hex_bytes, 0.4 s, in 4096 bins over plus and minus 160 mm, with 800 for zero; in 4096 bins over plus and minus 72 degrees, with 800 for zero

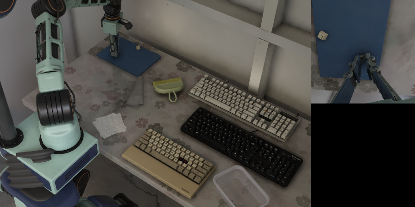R -177 1298 1619, -1 100 0, -29 -1 -96, 13. Base. Camera 1332, 0 71 70, 100 0 0

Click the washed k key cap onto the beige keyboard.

80F80D79A7FF8007F9FFF800800800
